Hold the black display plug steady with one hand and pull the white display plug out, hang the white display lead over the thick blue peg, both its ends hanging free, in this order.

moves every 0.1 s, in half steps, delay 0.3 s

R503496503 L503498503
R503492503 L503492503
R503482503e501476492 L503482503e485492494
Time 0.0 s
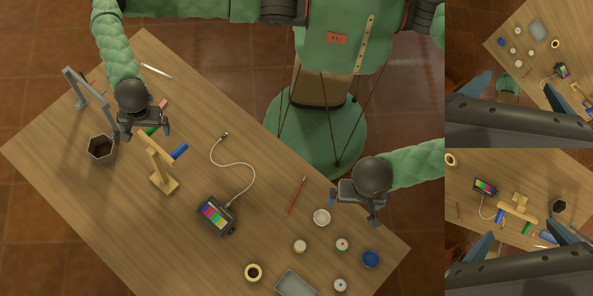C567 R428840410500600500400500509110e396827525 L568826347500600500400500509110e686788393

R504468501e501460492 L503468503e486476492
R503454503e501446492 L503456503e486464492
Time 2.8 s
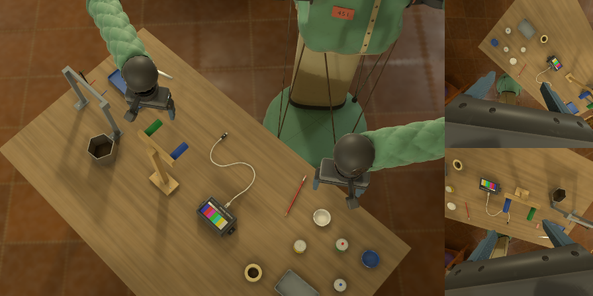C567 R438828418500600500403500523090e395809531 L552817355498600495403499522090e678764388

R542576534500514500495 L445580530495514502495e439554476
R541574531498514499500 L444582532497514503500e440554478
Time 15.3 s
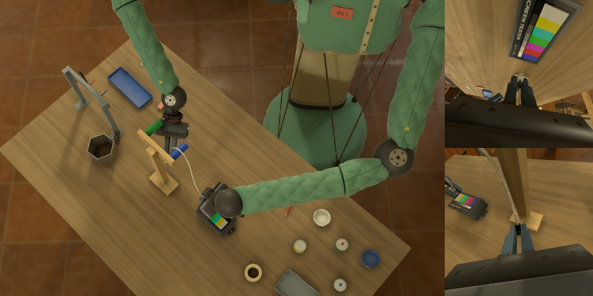C567 R434923421487564425402500518010e399815556 L460920388454581536438500422010e608859396

R511500489497500501500 L483512528506494507500
R506498496498500499500 L491504516
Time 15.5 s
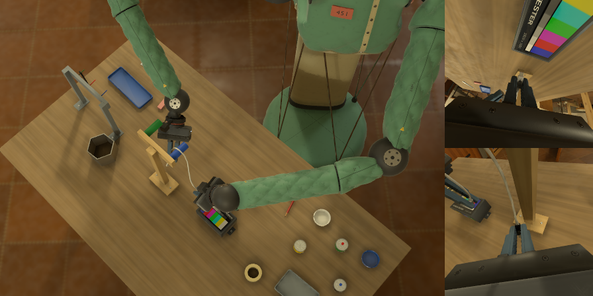C567 R436924419487563423401500517010e398815551 L455924394448577538441500420010e607865398

hold
hold
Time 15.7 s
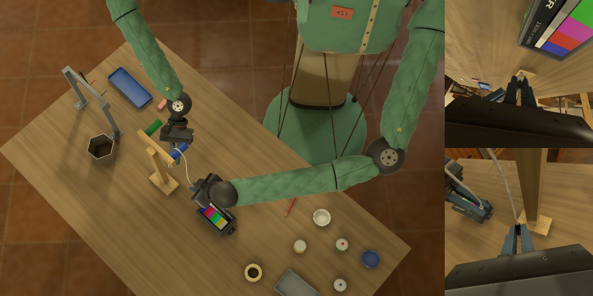C567 R438925417487562423401500517010e397815548 L452926398445574538443500418010e607867400

hold
hold
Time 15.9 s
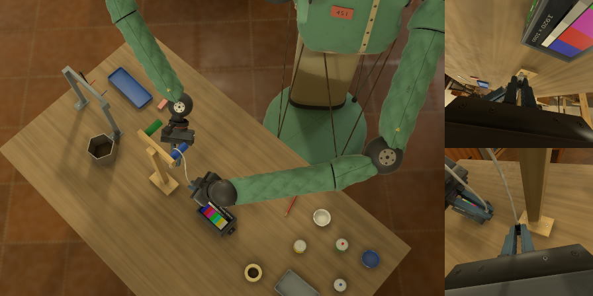C567 R438925416487562423401500517010e397815548 L452927399444573539443500418010e606868400

hold
R503494503 L503494503
L505492504
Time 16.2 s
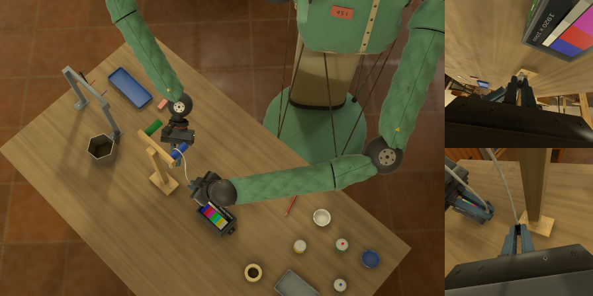C567 R438925416487562423401501517010e397815548 L452927399444573539443500418010e606868400

R503494503
hold
hold
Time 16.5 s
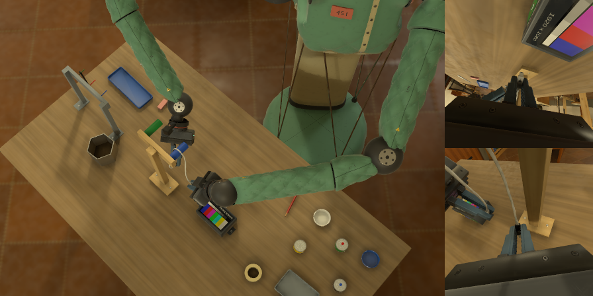C567 R438924417487562423401501517010e397815549 L452927399444573539443500418010e607868400

R502496501499500502530 L502496501500500500530
hold
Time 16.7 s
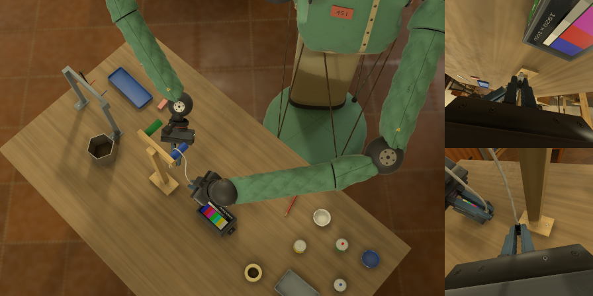C567 R438924417487562423401501517010e397815549 L452926399444573539443500418010e607868400

R504496501500500500500
hold
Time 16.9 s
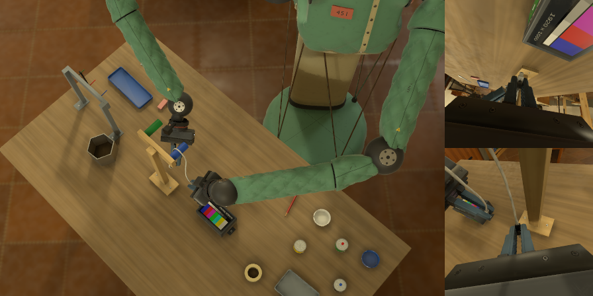C567 R438924417487562422401500517018e397815548 L452926399444573539443501418010e607868400

R501496503
R503486514e499492504 L512486496
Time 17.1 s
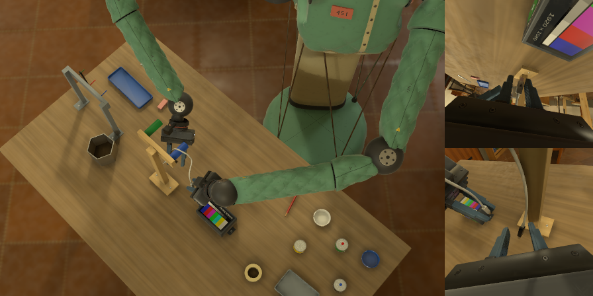C567 R438924416487562422401500517040e397815548 L452926399444573539443501418040e607868400

R507474531e503486525 L524470488
R516464558e510482556 L545454485499504502500
